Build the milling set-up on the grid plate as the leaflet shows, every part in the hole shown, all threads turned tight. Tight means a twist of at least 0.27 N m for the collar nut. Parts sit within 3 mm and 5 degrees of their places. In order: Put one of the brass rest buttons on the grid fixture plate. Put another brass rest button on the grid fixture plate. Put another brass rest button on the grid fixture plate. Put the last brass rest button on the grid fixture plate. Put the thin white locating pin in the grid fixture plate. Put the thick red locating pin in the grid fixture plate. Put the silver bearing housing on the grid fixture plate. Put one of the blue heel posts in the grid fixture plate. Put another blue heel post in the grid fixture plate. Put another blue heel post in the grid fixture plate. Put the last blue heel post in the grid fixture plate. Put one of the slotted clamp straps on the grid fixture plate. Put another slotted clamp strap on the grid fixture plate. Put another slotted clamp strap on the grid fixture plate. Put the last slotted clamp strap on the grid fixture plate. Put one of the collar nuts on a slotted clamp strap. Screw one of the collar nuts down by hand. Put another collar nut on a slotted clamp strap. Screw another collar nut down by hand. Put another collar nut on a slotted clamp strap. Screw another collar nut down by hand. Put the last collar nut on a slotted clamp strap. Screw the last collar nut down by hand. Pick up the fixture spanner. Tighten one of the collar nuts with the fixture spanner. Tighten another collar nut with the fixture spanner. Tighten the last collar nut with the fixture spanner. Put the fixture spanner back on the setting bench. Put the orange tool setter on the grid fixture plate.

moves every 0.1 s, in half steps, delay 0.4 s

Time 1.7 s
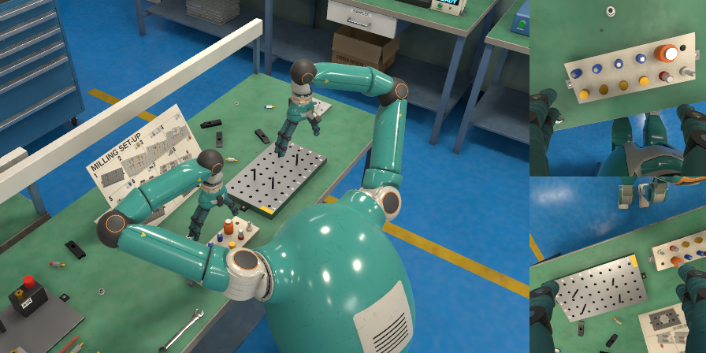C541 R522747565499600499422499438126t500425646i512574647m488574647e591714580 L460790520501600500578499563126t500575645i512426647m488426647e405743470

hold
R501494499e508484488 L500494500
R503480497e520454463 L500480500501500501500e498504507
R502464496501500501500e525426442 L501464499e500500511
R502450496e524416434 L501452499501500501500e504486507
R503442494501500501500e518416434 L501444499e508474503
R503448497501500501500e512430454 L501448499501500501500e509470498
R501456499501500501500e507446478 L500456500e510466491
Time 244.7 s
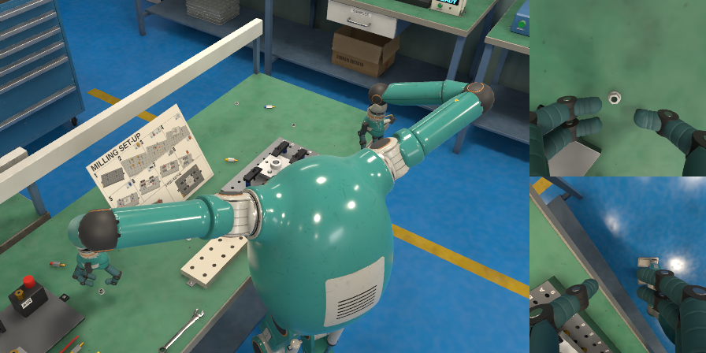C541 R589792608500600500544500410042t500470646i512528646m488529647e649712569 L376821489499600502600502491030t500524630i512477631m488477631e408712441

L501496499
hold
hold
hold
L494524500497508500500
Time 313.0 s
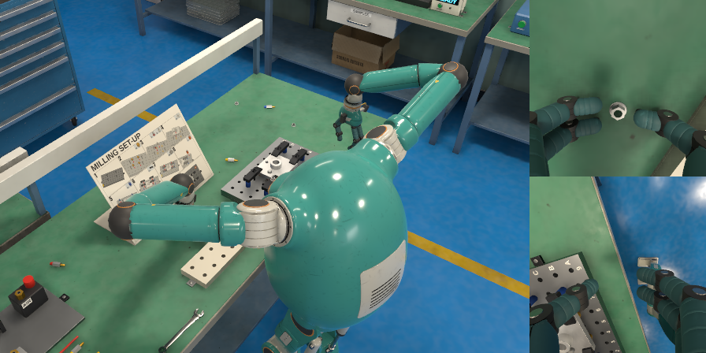C541 R572792623500600500564500423042t500470646i512528646m488529647e639712599 L435831543500600500595500470030t500524630i512477630m488477630e411743478

L500506500
L500496500
L500494500
hold
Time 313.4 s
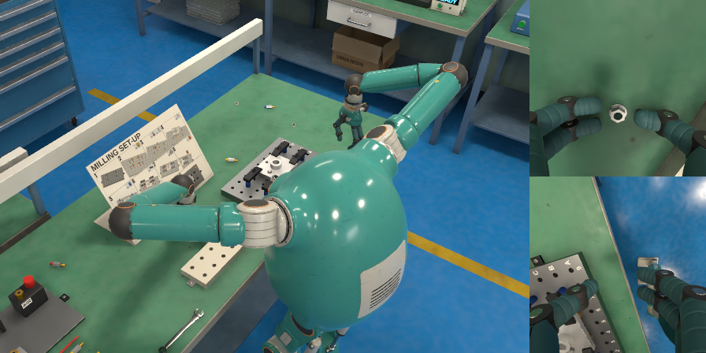C541 R572792623500600500564500423042t500470646i512528646m488529647e639712599 L435832543500600500595500470030t500524629i512477630m488477630e411744478

L500498500
hold
hold
L500496500t500495500i500505500m500505500
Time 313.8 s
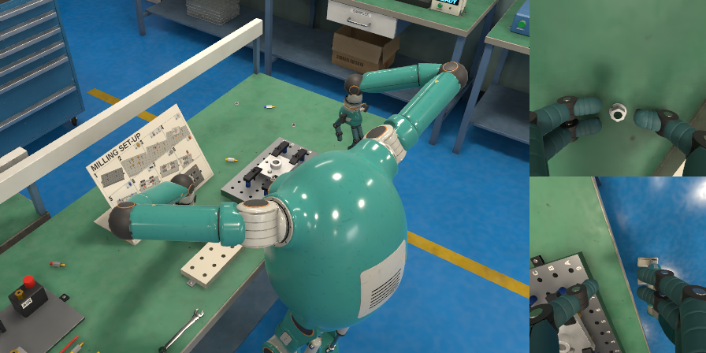C541 R572792623500600500564500423042t500470646i512528646m488529647e639712599 L435832543500600500595500470030t500524629i512477630m488477630e411744478

hold
L500498500i500505500
Lt500497500i500505500m500505500
Li500505500m500505500
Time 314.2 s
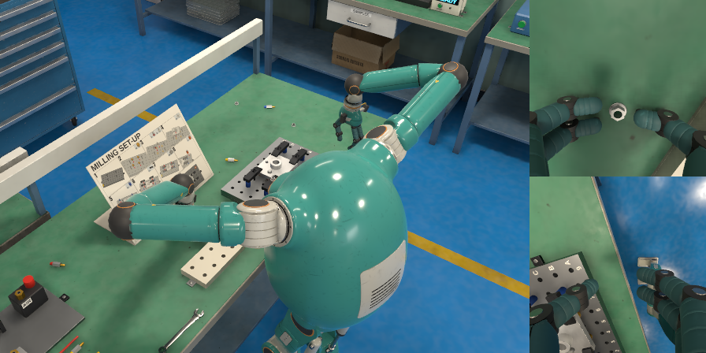C541 R572792623500600500564500423042t500470646i512528646m488529647e639712599 L435831543500600500595500470030t500524629i512477630m488477630e411743478

Lt500497500i500505500
Lt500497500i500505500m500505500
Lt500496500i500505500m500505500
Lt500496500i500505500m500505500
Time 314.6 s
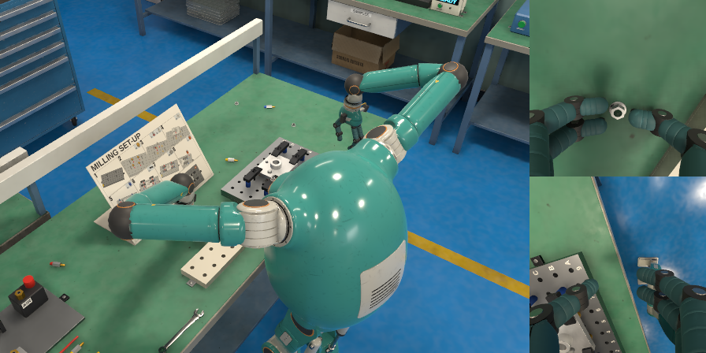C541 R572792623500600500564500423042t500470646i512528646m488529647e639712599 L435831543500600500595500470018t500519630i512484630m488483630e411743478

Lt500496500i500505500m500505500
Lt500496500i500505500m500505500
Lt500496500i500504500m500505500
Lt500500499i500500499m500500499
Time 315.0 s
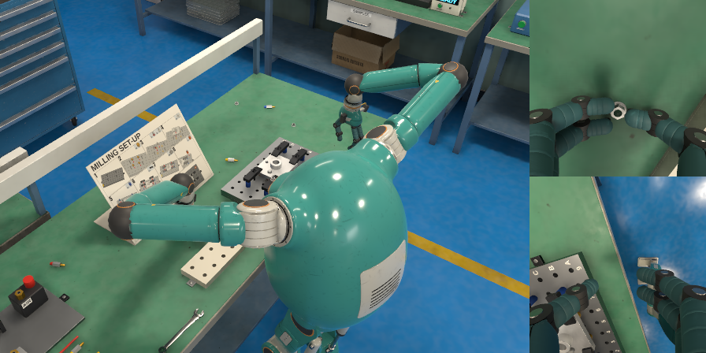C541 R572792623500600500564500423042t500470646i512528646m488529647e639712599 L435831543500600500595500470009t500515630i512489630m488489630e411743478

Lt500498497i500502498m500501498
L500504500t500497497m500502498
Li500503499m500503499
Lt500497499
L500504500
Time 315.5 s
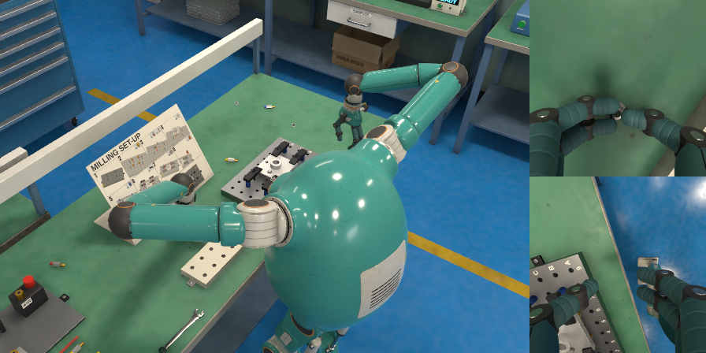C541 R572792623500600500564500423042t500470646i512528646m488529647e639712599 L435831543500600500595500470002t500512630i512493631m488492631e411743478

hold
L500502500
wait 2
L500494500
L499482498
L500464500
L503448501500498500500
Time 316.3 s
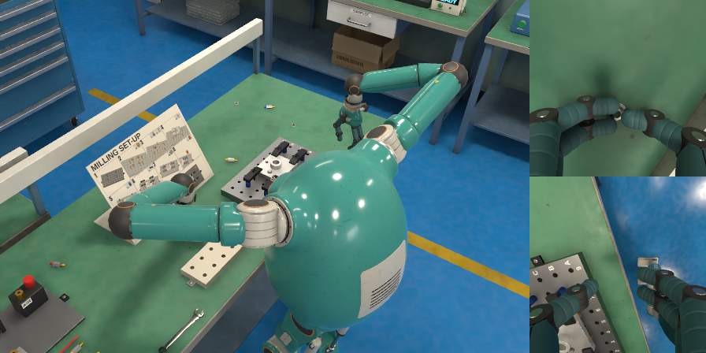C541 R572792623500600500564500423042t500470646i512528646m488529647e639712599 L435831543500600500595500470002t500512629i512493631m488492631e411743478

L503422501499496498500
L506406503499492498500
L515414517500470500500
L526436529500448500500
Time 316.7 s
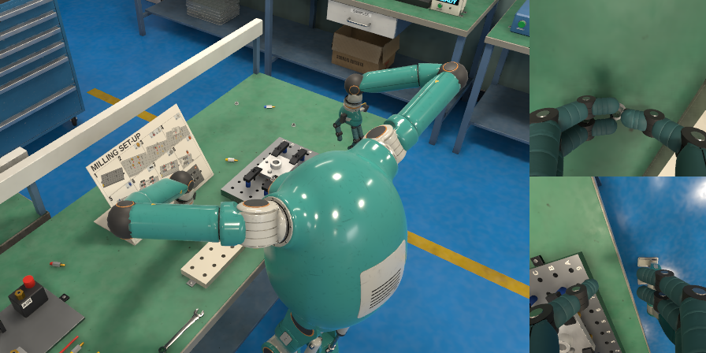C541 R572792623500600500564500423042t500470646i512528646m488529647e639712599 L435827543500600500595500470002t500512629i512493631m488492631e410741477

L530462536499436498500t500498500i500503498m500503498e506484541
L530484538499434498500
L531496537500434500500
L531500537500432500500
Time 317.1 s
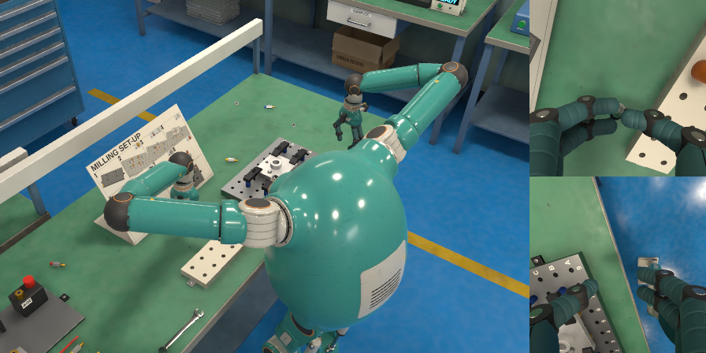C541 R572792622500600500564500423042t500470646i512528646m488529647e639712599 L437809544501600501598500481002t500512629i512493631m488492631e410732476

L530500538502432499500
L531500537502434499500t500496498i500503499m500503499
L531500537500434500500
L531500537500434500500
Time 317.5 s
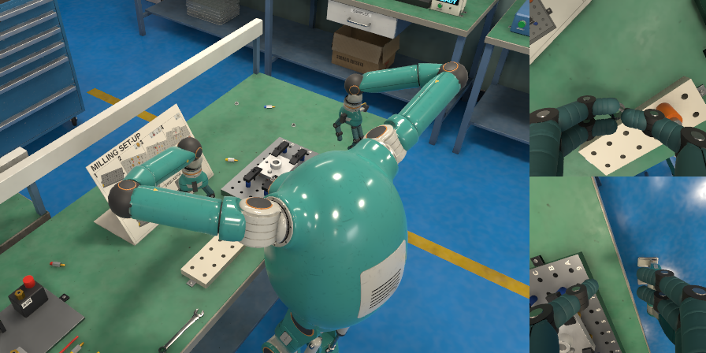C541 R572792623500600500564500423042t500470646i512528646m488529647e639712599 L444803552501600500595499530002t500512630i512494631m488493630e412731485

L531500537503432501500e515498545
L531500537503432501500
L531500537500432500500
L531498537502434499500
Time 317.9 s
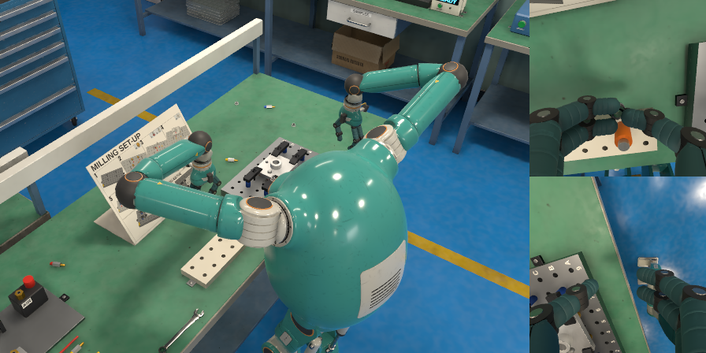C541 R572792623500600500564500423042t500470646i512528646m488529647e639712599 L451803561501600501568498573001t500512630i512494631m488493631e414733495

L531500537502434499500
L531500537500432500500
L531500537500432500500
L531500537502434499500
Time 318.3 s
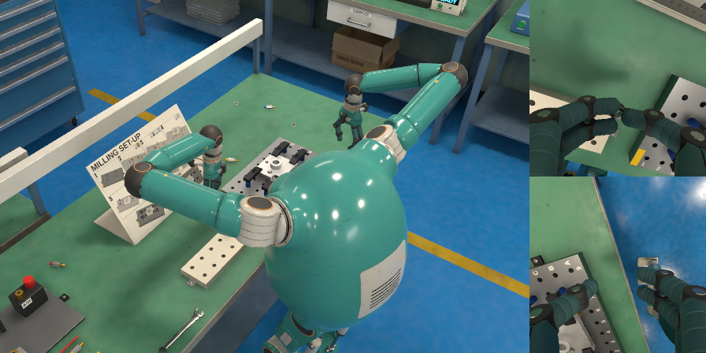C541 R572792623500600500564500423042t500470646i512528646m488529647e639712599 L458803569500600502523498597001t500512630i512494631m488493631e418733505

L531500537502434499500
L531500537502432499500
L533500536502432499500
L533500536500434500500
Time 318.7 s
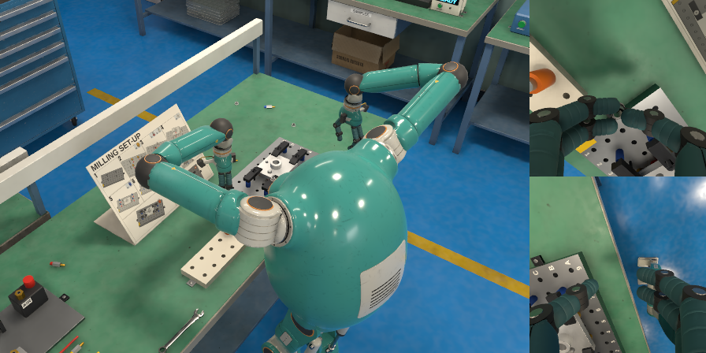C541 R572792623500600500564500423042t500470646i512528646m488529647e639712599 L465803577500600502472498596001t500512630i512494631m488493631e423734515

L531500537500434500500
L531500537501432502500
L531500537503432501500
L531500537502434499500e540496532
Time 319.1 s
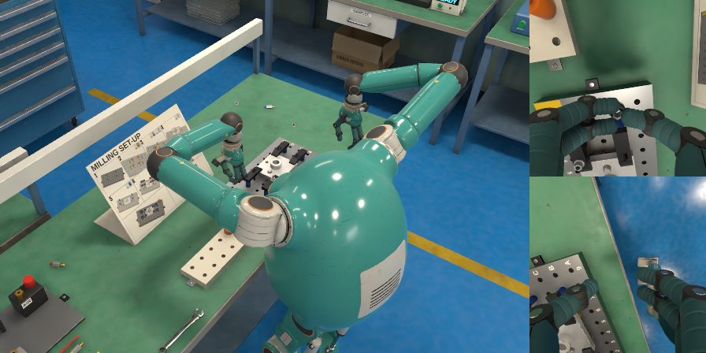C541 R572792623500600500564500423042t500470646i512528646m488529647e639712599 L472803586499600502428498569001t500512630i512494631m488493631e429735523

L531500537502434499500
L531500537502434499500
L531506537500434500500
L531510537500436500500
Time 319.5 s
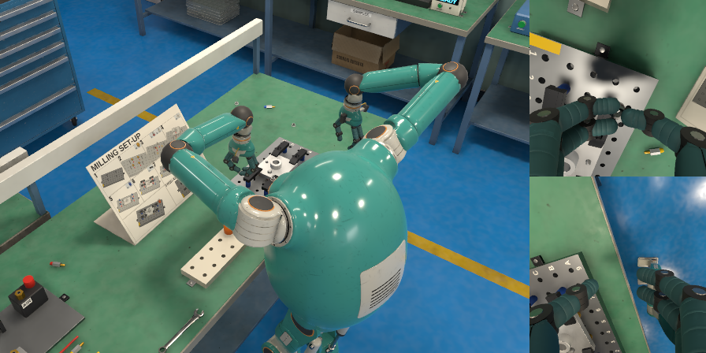C541 R572792623500600500564500423042t500470646i512528646m488529647e639712599 L479803594498600502403498525001t500512630i512494631m488493631e437736532

L525522530502448499500
L516532519503464501500
L508522509503482501500
L502506503500494500500
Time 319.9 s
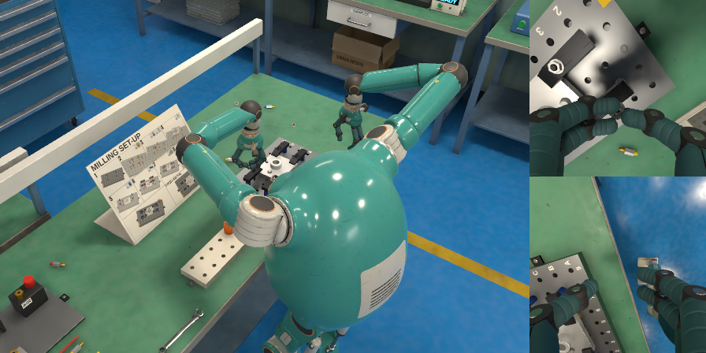C541 R572792623500600500564500423042t500470646i512528646m488529647e639712599 L486804602498600501403498474001t500512630i512494631m488493631e447736539

hold
hold
hold
hold
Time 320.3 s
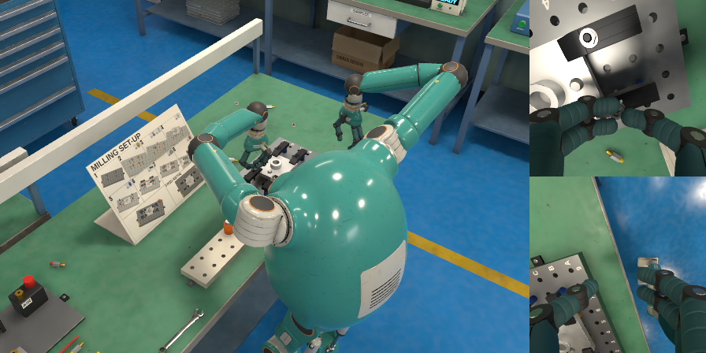C541 R572792623500600500564500423042t500470646i512528646m488529647e639712599 L490809607498600501415498448001t500512630i512494631m488493631e454739543

hold
L498500501
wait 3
L500502500
L498506501
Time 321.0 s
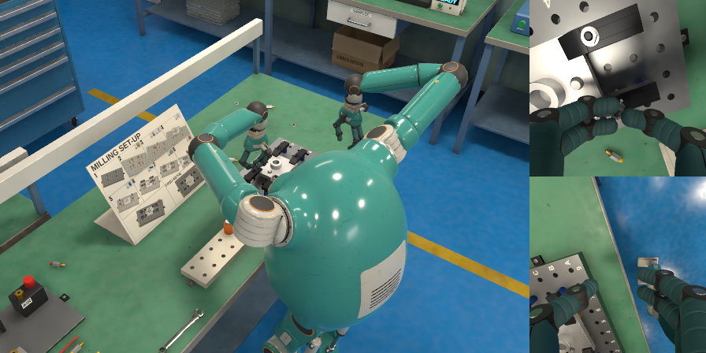C541 R572792623500600500564500423042t500470646i512528646m488529647e639712599 L490809607498600500415498447001t500512630i512494631m488493631e454739543

L498508501
L499506503
L501504502
L500504500
L500506500
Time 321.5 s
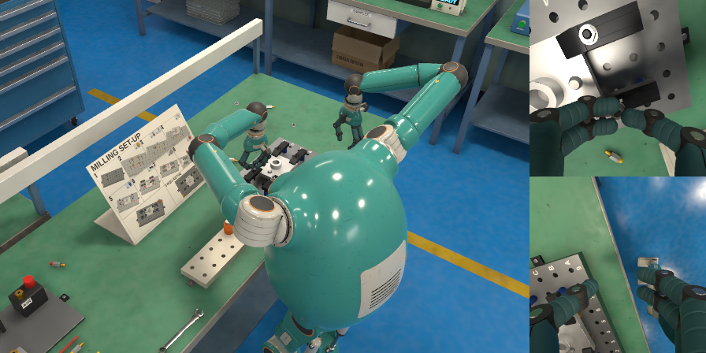C541 R572792623500600500564500423042t500470646i512528646m488529647e639712599 L490810607498600500415498447001t500512630i512494631m488493631e454739543

L500508500
L500506500
L500504500
L500504500
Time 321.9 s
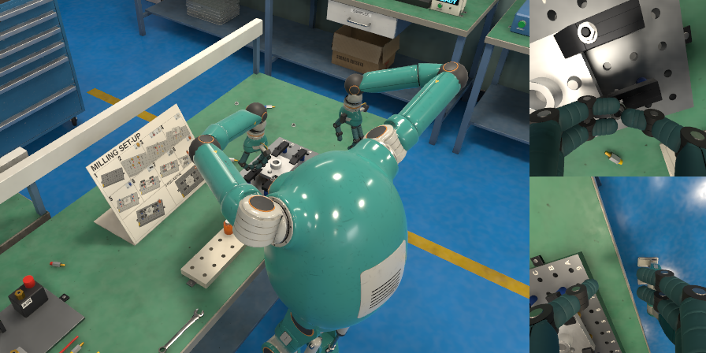C541 R572792623500600500564500423042t500470646i512528646m488529647e639712599 L489811608498600500415498447001t500512630i512494631m488493631e454740543

L500504500
L500504500
L500496500
L500492500
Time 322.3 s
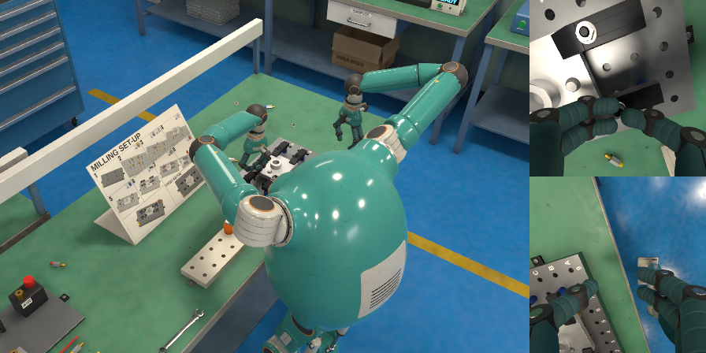C541 R572792623500600500564500423042t500470646i512528646m488529647e639712599 L490812607498600500415498447001t500512630i512493631m488493631e454741543

hold
hold
Lt500496498i500504498m500503499
hold
L500496500
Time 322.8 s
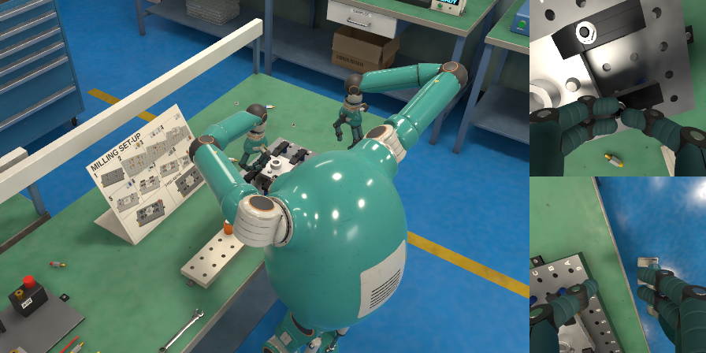C541 R572792623500600500564500423042t500470646i512528646m488529647e639712599 L490811607498600500415498447001t500512630i512493631m488493631e454741543

L500492500t500503500i500496500m500496500
Lt500509502i500489501m500489501
Lt500512501i500485501m500485501
Lt500510501i500487501m500488501
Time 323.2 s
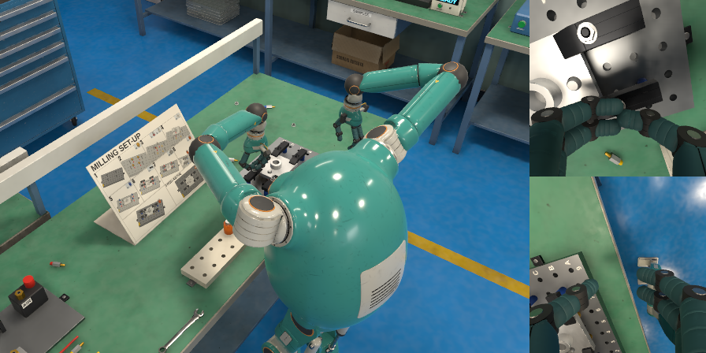C541 R572792623500600500564500423042t500470646i512528646m488529647e639712599 L490811607498600500415498447000t500508628i512497629m488496630e454740543

hold
hold
hold
Lm500499500
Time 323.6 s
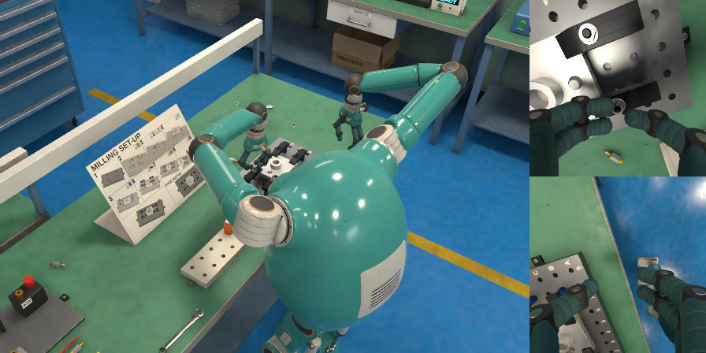C541 R572792623500600500564500423042t500470646i512528646m488529647e639712599 L490810607498600500415498447014t500517630i512486630m488485630e454740543

hold
L500502500
L500506500
L501510502501500497500
L501512502500500496500
L498512501
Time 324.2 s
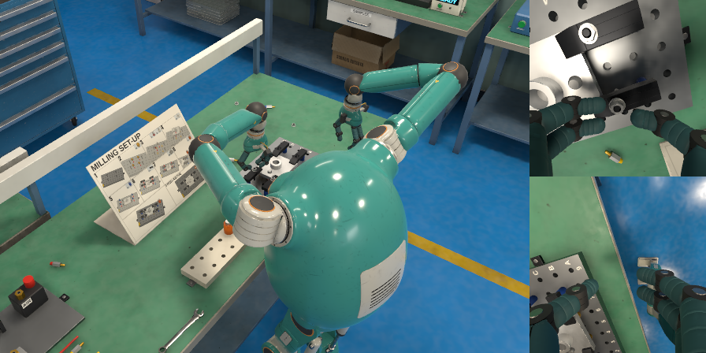C541 R572792623500600500564500423042t500470646i512528646m488529647e639712599 L490810607498600500415498447023t500521630i512480631m488480631e454740543

L500508500499500498500
L500502500
hold
Lt500494500i500505500m500505500
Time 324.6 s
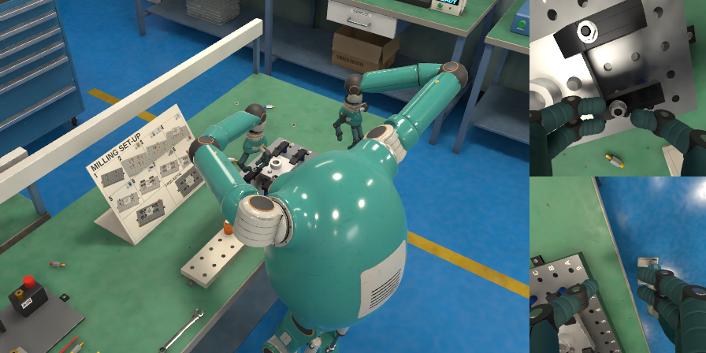C541 R572792623500600500564500423042t500470646i512528646m488529647e639712599 L490812608500600500415500447023t500521630i512480631m488480631e454741543

hold
Li500505500m500505500
Lt500497500i500505500m500505500
Lt500497500i500505500m500505500
Li500505500m500505500
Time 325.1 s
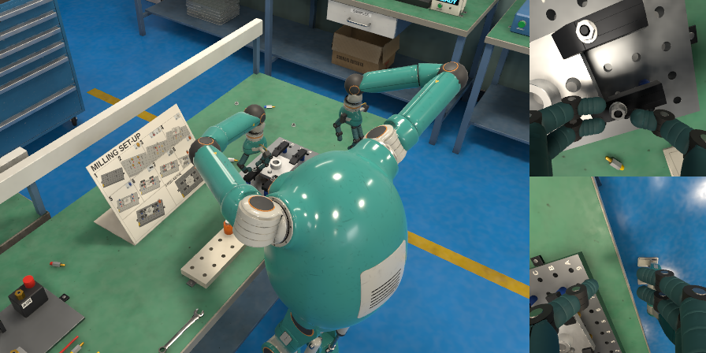C541 R572792623500600500564500423042t500470646i512528646m488529647e639712599 L490813608500600500415500447021t500520630i512481631m488481631e454742543

Lt500496500i500505500m500505500
Lt500501500i500505500m500505500
Li500505500m500505500
Lt500498498i500501499m500501499
